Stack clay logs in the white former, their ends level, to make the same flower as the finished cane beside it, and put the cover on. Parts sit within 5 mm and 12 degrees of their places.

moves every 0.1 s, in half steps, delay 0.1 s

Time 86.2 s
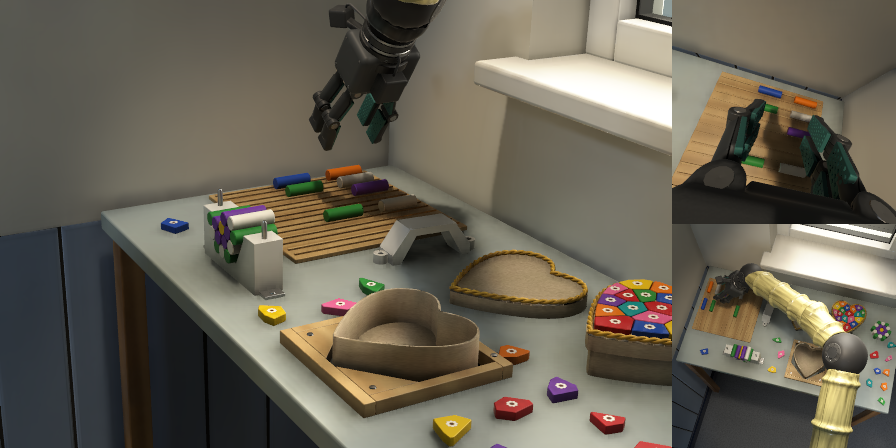C521 R506594596471582550587501549058e507493460

R522550538e490558537
R510542518e493538521
R503522506e499518507
Re501506501
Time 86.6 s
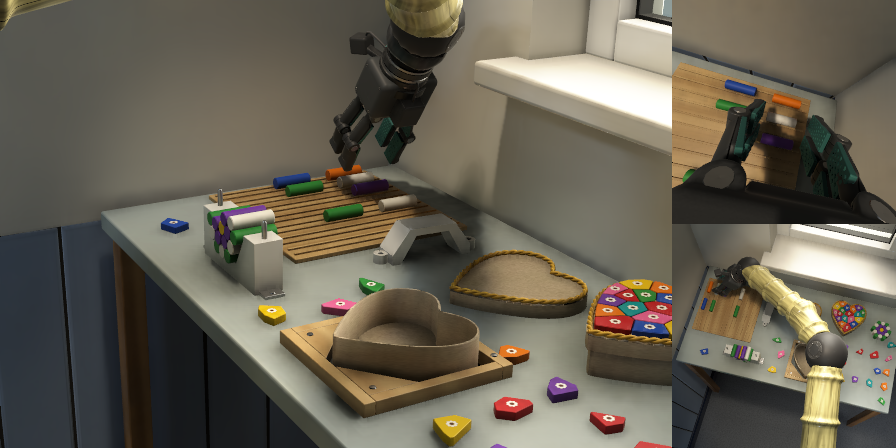C521 R511604606471582550587501549058e505507469

hold
hold
R497518500499498499500
R496536502
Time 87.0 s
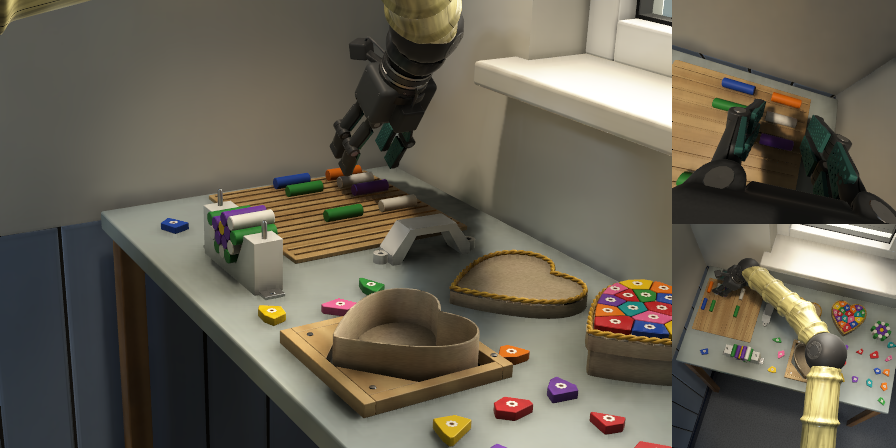C521 R511605606472582551587500548058e505507469

R496536502
R500522500501500499500
R500508497
hold
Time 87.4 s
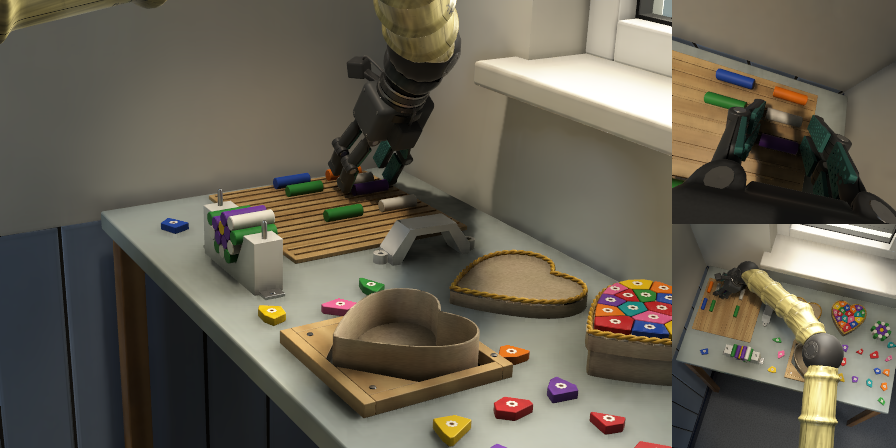C521 R511611606472582550587500549058e504511471

hold
R500500500500500500491
hold
hold
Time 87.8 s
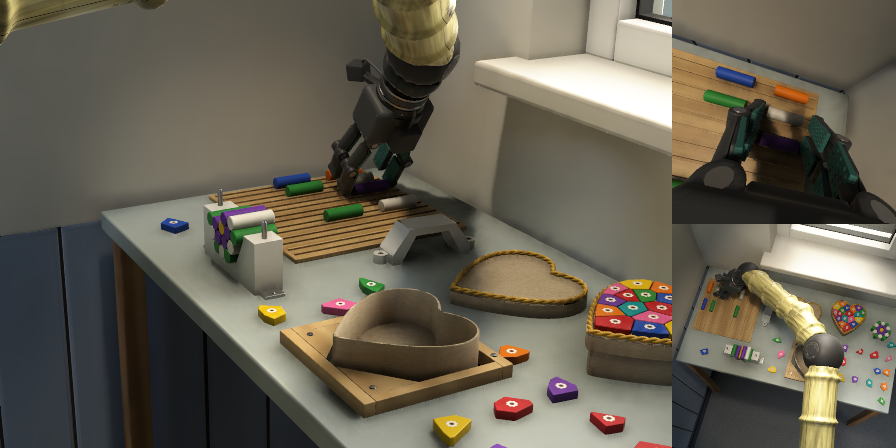C521 R511612606472582550587499549058e504511471

hold
R499500501499500499497
hold
R499496499500500500496
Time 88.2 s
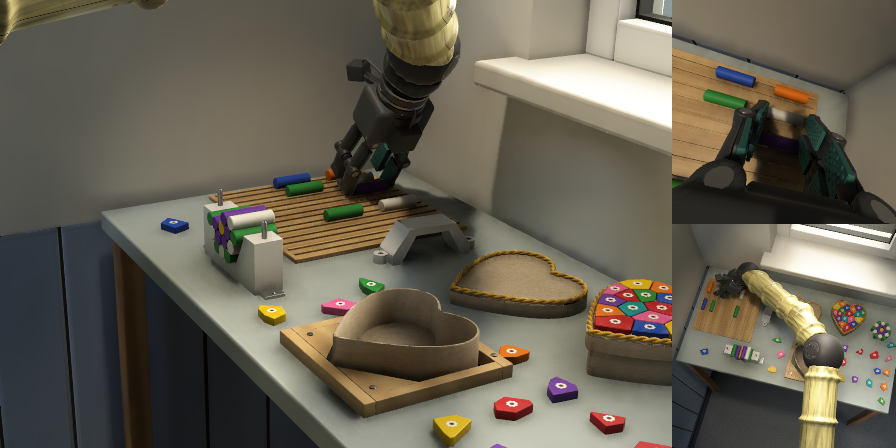C521 R511612606472582550587499549050e504511471

R498478496500500500508
R494454492
R478434468500500500500e513436463
R462430441e521418437
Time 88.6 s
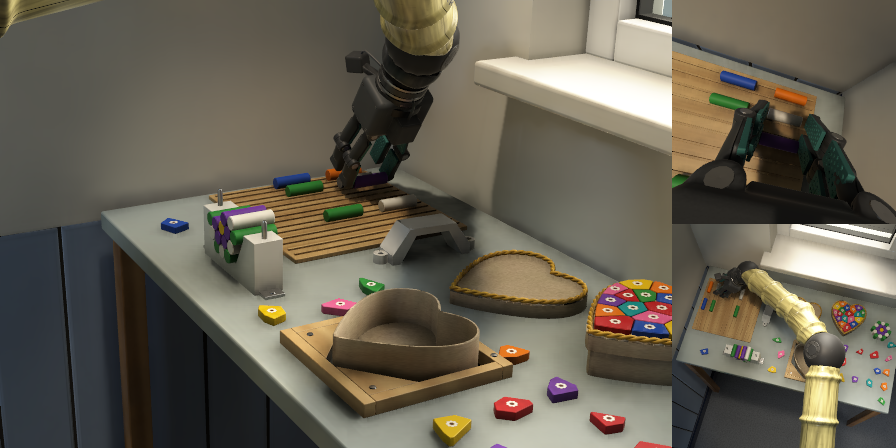C521 R510607605473582550587499549049e504507470

R450440422
R444458411
R440476407
R437484404e508434433
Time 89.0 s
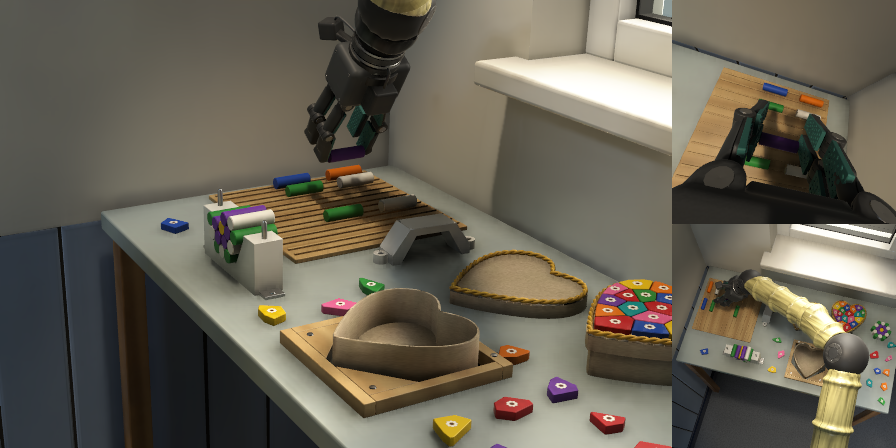C521 R501595590473582551587498549050e508488456

R435488402499500501500
R438490402
R438496402
R437500404e495450448
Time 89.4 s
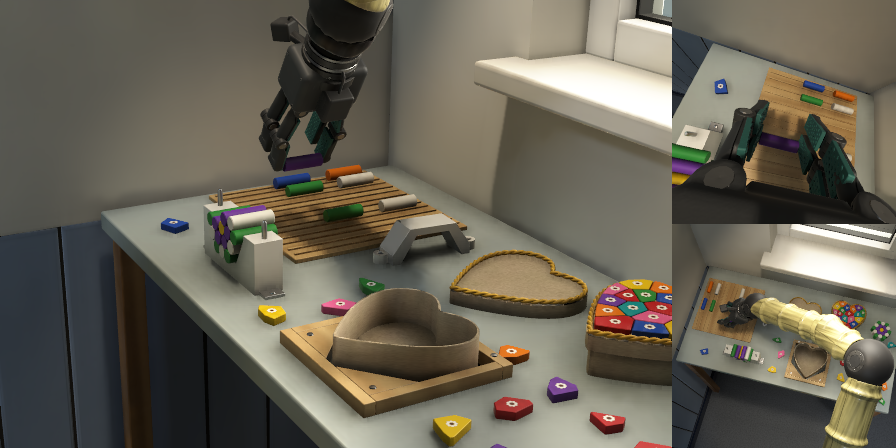C521 R488592569473582551587498548050e508473442

R440502409
R449502418
R460504437
R472506460
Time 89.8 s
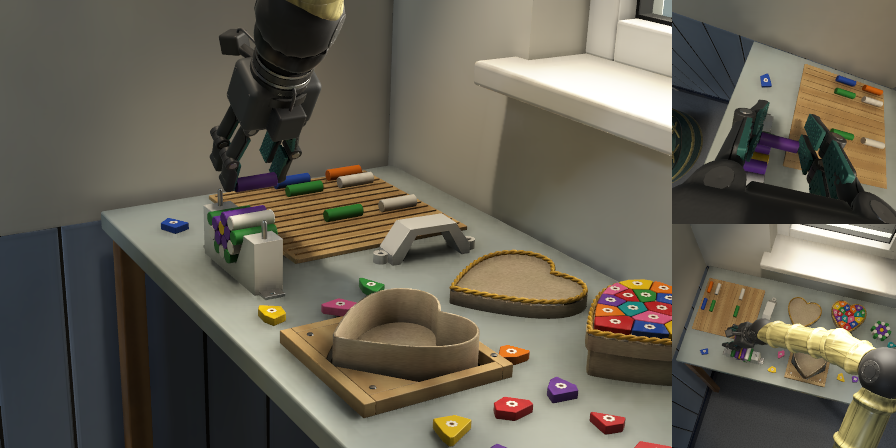C521 R476592550473582551587499549050e506463433

R485506481
hold
hold
hold
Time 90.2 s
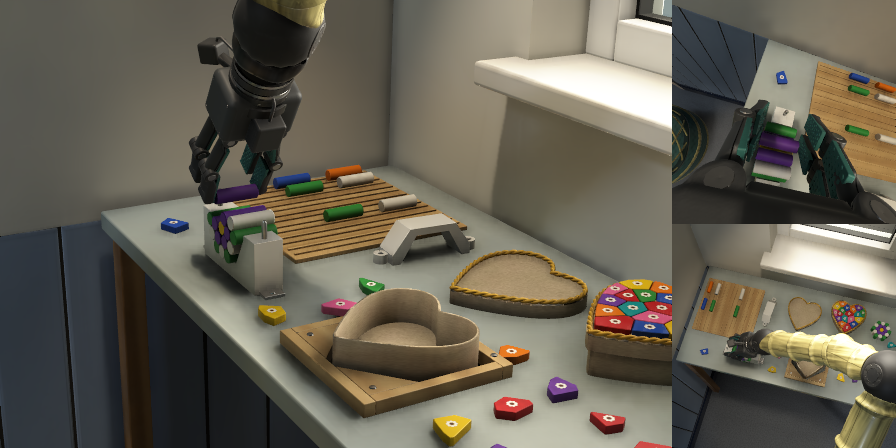C521 R472593544473582550587499549050e505460431

R501512499501500501500
R504524496
R504524496
R501516499499500501510
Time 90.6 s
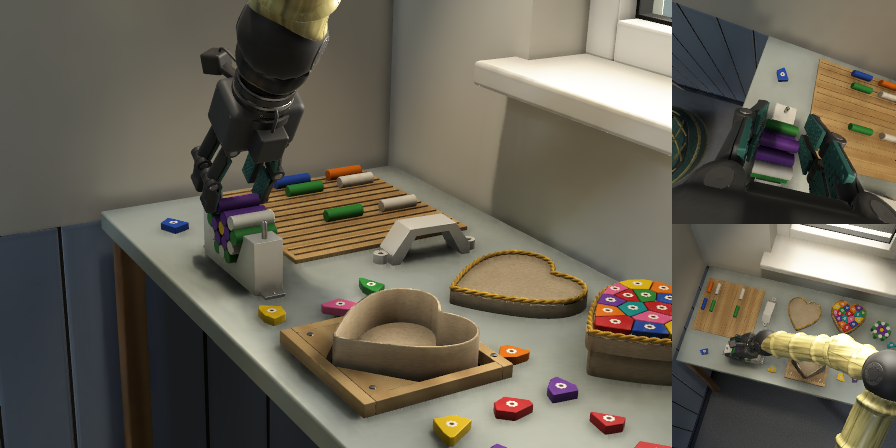C521 R473596543472582550587500549050e506462431

R499506499499500501508
hold
hold
R499496501
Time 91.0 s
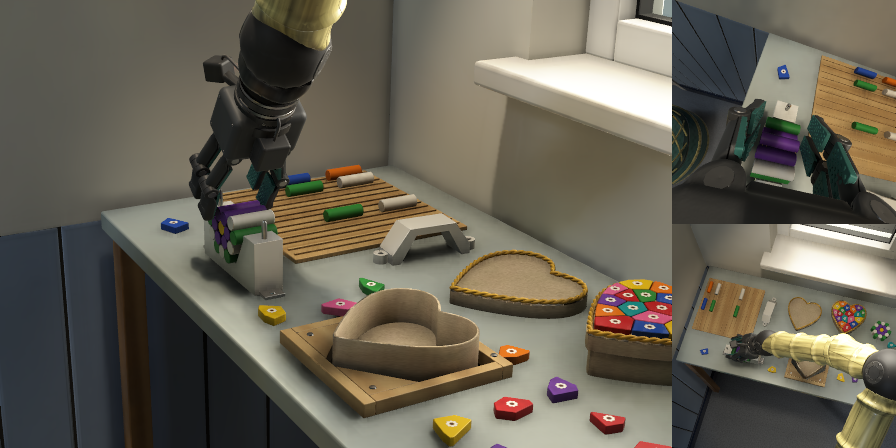C521 R473597543471582550587501549058e508464431

R499476501
R502456504
R522454524497500497500e493482493
R548464548496500496500
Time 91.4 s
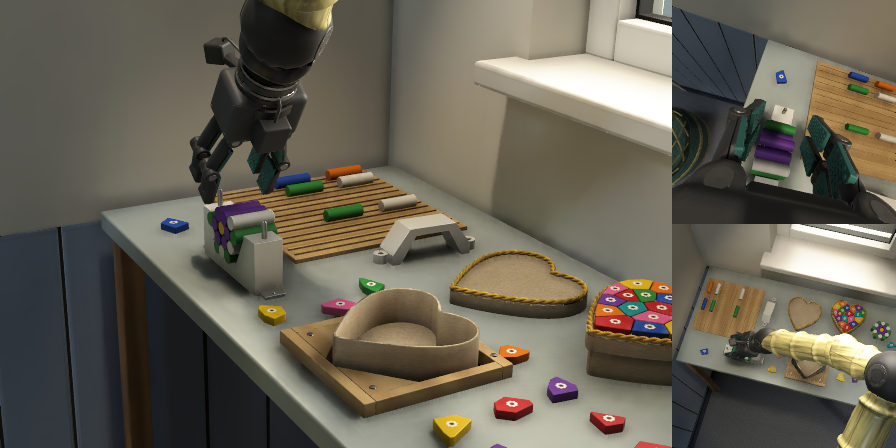C521 R474591544472582550587500549058e506461429

R568484571493500496500
R577498579490502496500
R578502583490502493500e494534564
R578504583490500493500
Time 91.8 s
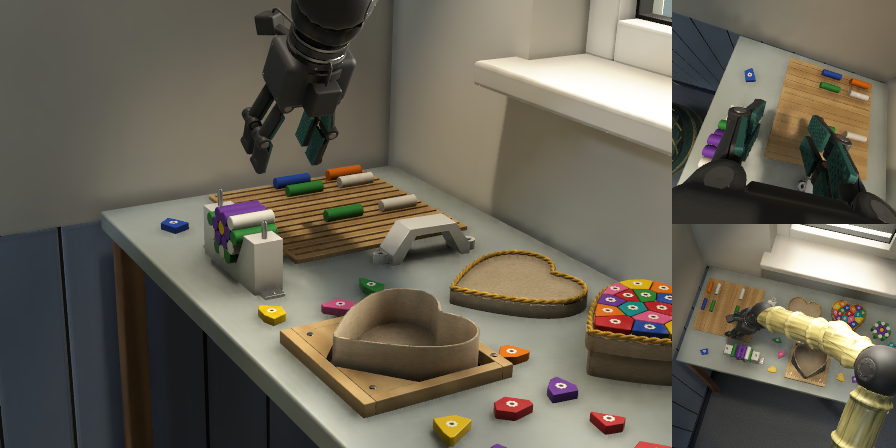C521 R488588559474586545587501549058e506464436

R578510583491500495500
R581516583491502495500
R578524583491502492500e485560580
R573532580491500492500e483570581
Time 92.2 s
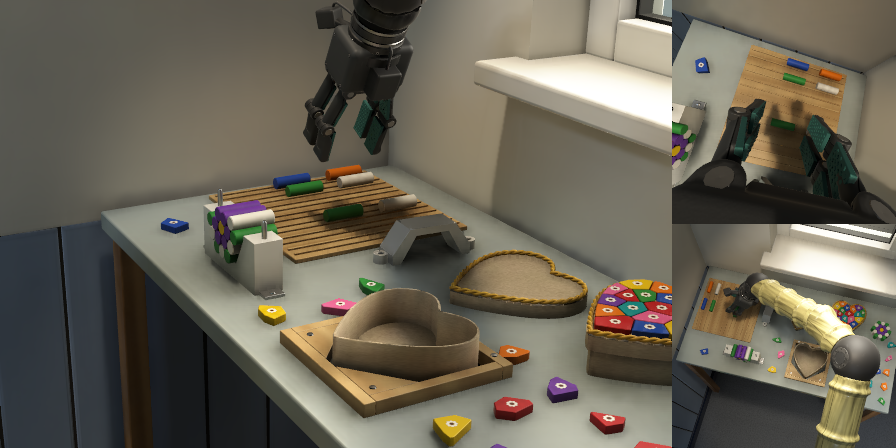C521 R506591577477590538587501549058e504474451

R562548568491500492500e482574580
R551558554491502492500e480570573
R529556533493502493500
R513542515496500496500
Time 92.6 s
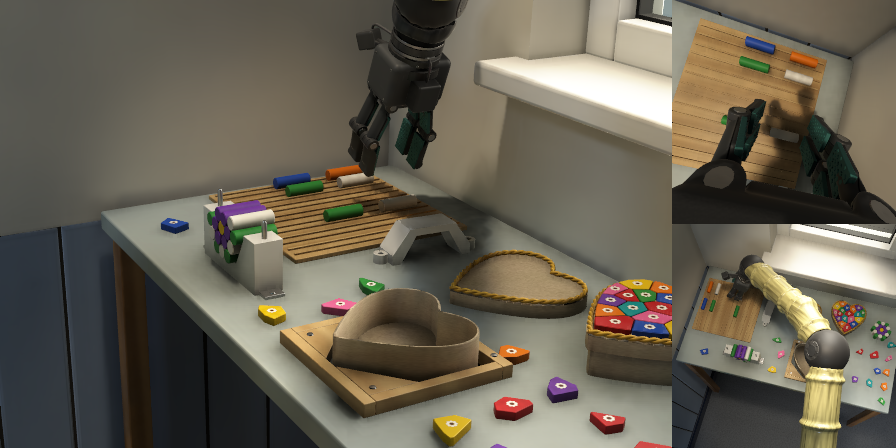C521 R518602591482593531587501548058e501490467

R503522506
R500508500
hold
hold
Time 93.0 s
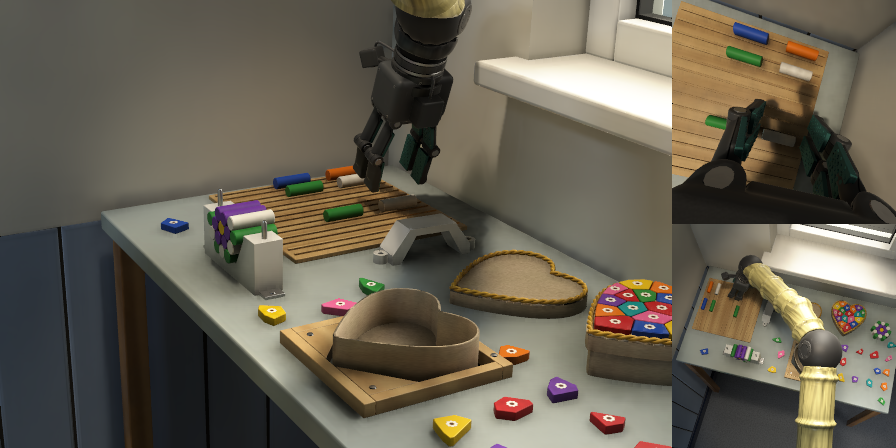C521 R519606592482594530587501549058e500495472

R500516500500500497500
R500532503
R499532501
R500522500
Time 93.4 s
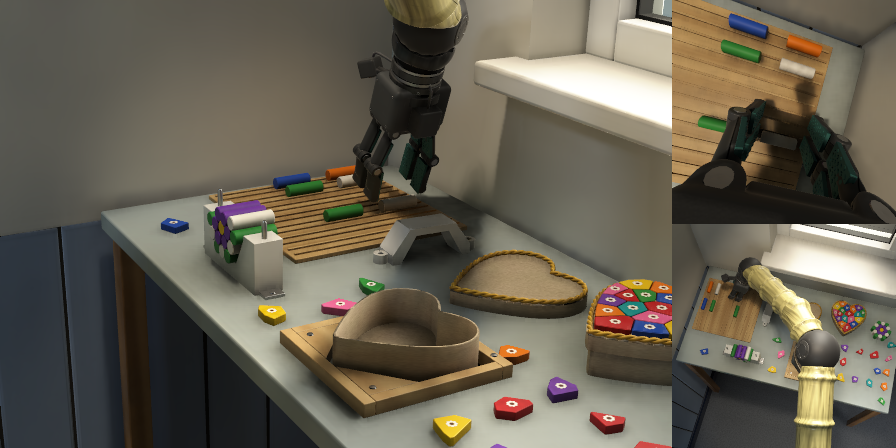C521 R519610592484594530587500549058e499497473

hold
R500502500
R499500501500500500491
hold
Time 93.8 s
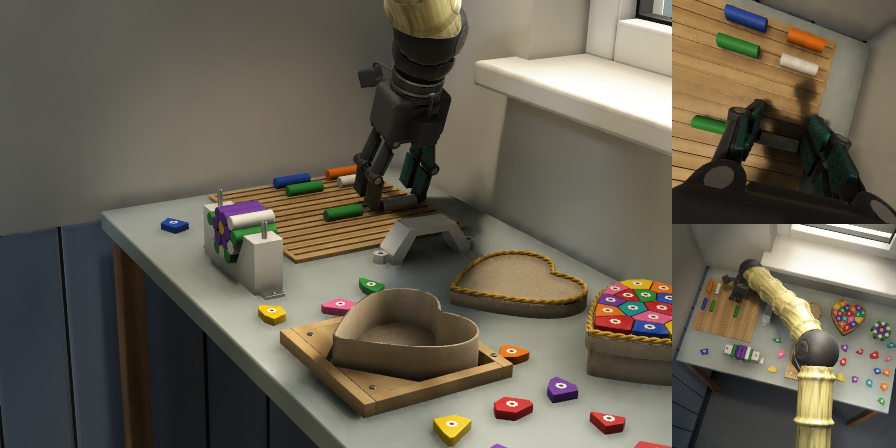C521 R519612592484594530587500549057e499499473

hold
hold
R499496499
R497478497
R494456494
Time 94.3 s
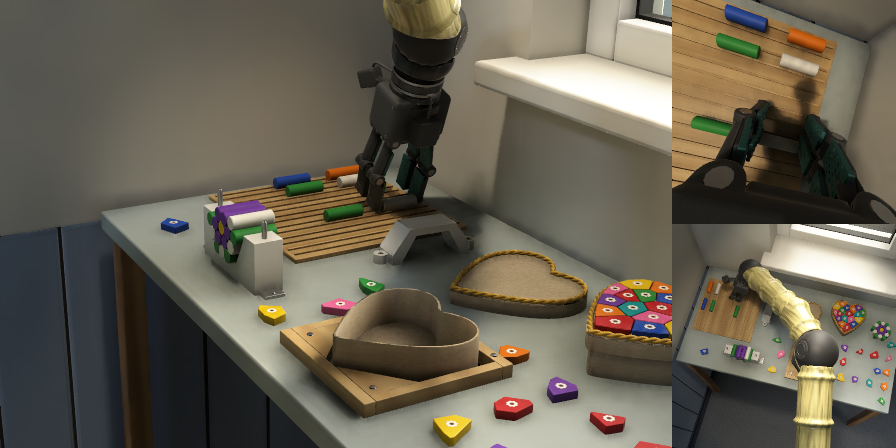C521 R519612592483594530587500549050e499499473

R475436479503500500500e505442469
R454432461504500501500e510424449
R441440446507500504500
R432456438509500505500
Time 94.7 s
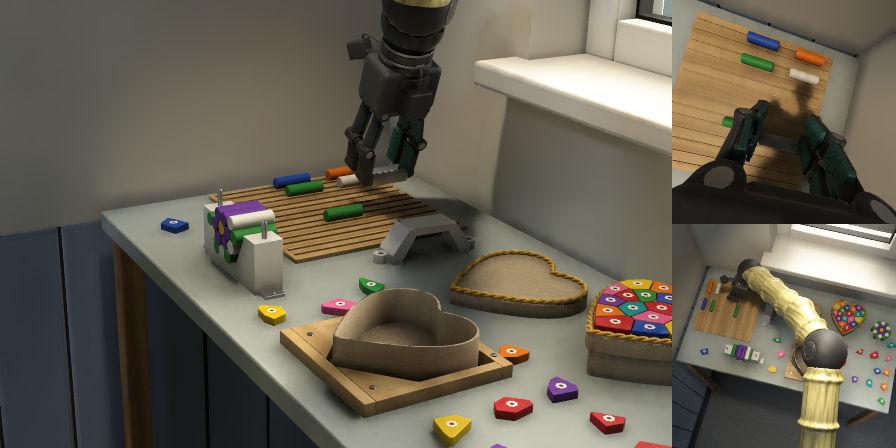C521 R514601588484593532587499549050e500487467

R425472434510500507500
R421480433510498507500e513446432
R422486428509498508500e513456435
R422490428509500508500e510462440
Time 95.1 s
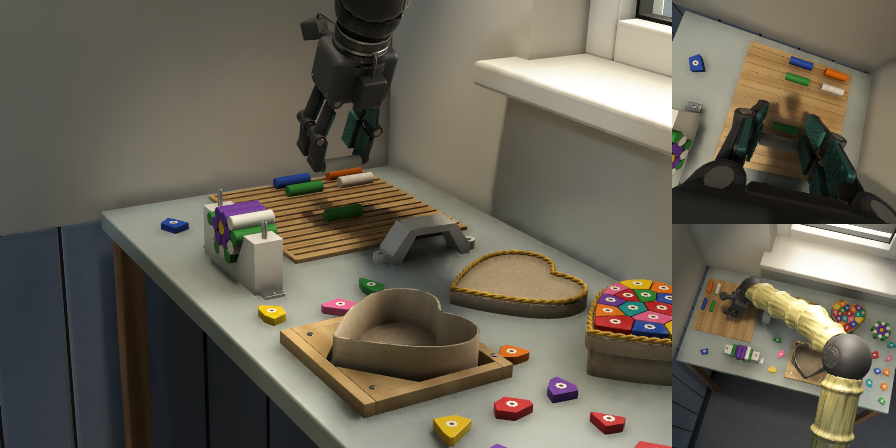C521 R499593574480590539587498548050e502472453

R421496430510500507500e506464445
R421498430510500507500e504468449
R425500434507498507500e505474455
R434502442507498507500e506484462
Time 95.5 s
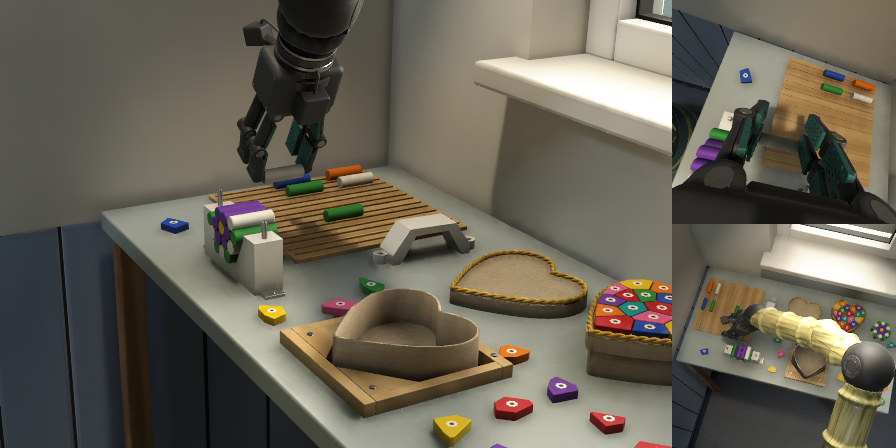C521 R482592558476586546588498548050e503463441

R451506456507500504500e508492472
R468506470506500503500e508498480
R484502485e505502489
R493502496500500503500e504504496
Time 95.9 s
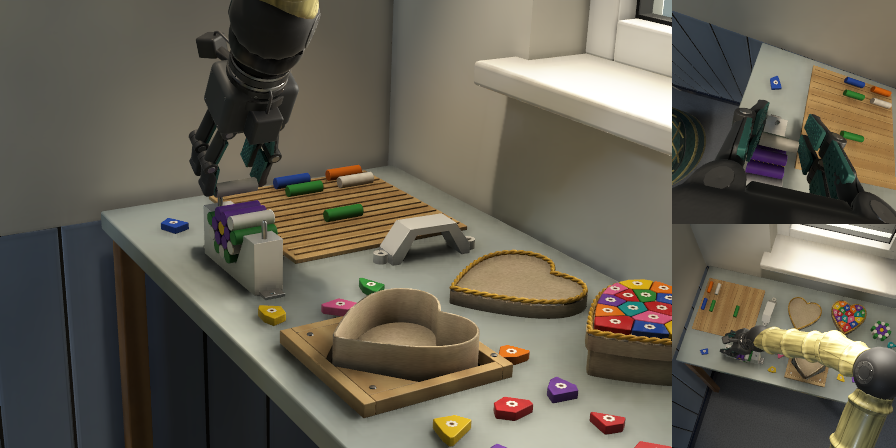C521 R471592548474582550588498548050e503460435

Re504504498
hold
R500500500500498500500
hold
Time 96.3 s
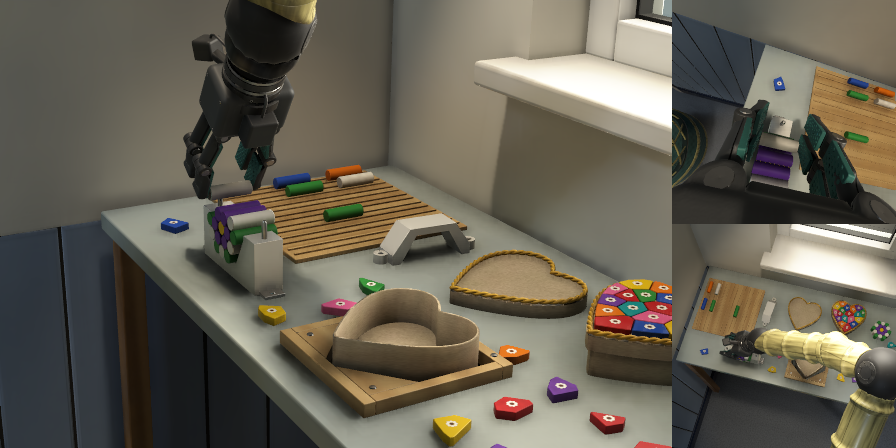C521 R470593548473582550588499548050e504460434

hold
R501512499
R503522497
R503522497
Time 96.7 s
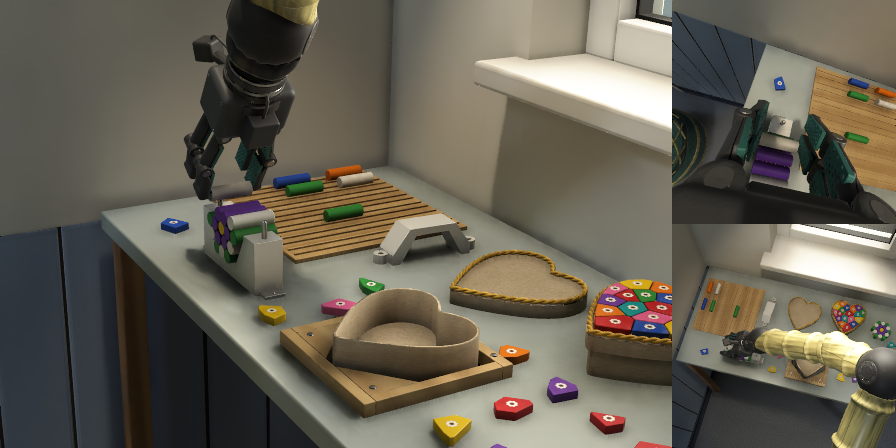C521 R470594548473582550587499549050e505461434

R503514497499500501508
R501508499
R500502500
hold
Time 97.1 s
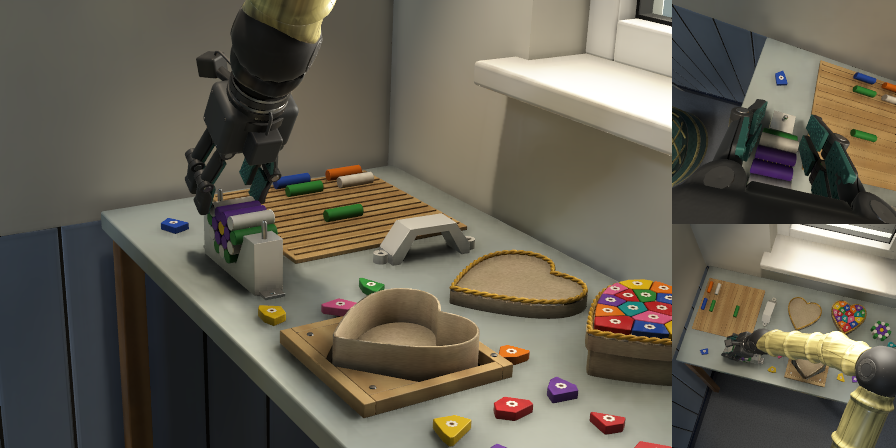C521 R471597547472582550587500549058e506464435

R500494500
R501478501
R507460510
R533464537
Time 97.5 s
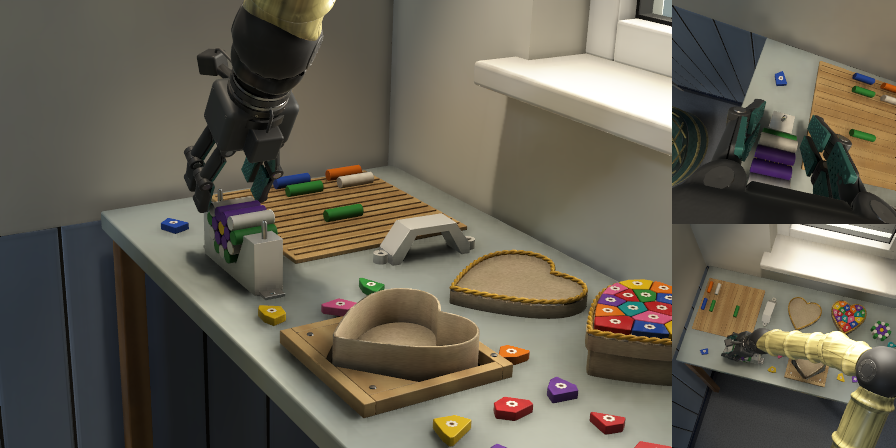C521 R471595547472582550587500549058e506463434

R562480568
R577498584
R580508584e522564532
R577514582e521570536
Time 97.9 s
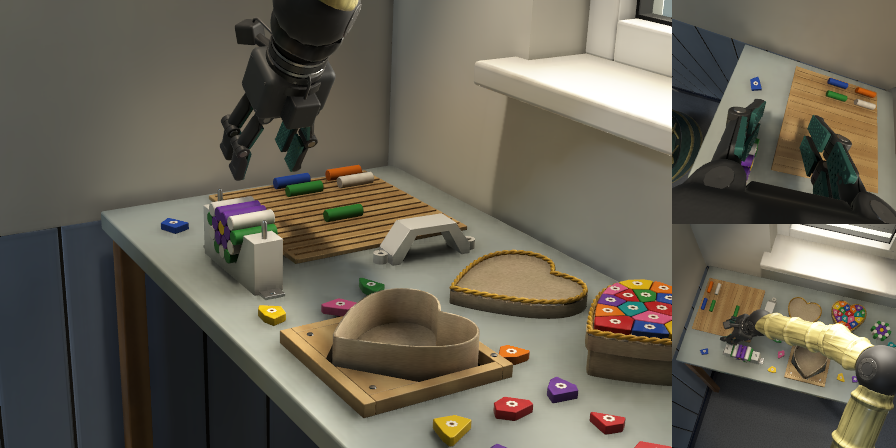C521 R483591560472582549587501549058e508468437

R574524579501502499500e517574543
R562542571
R549556555
R529554533
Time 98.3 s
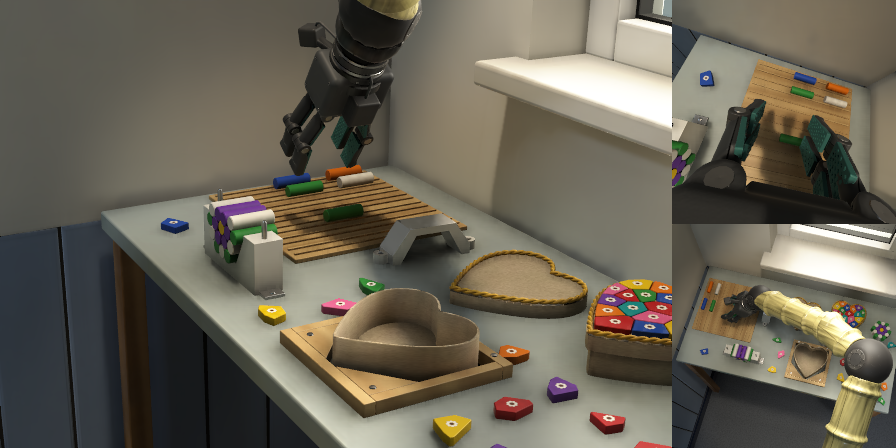C521 R498596576472582549587501549058e511484446

R513542515
R503522506
hold
R499500499
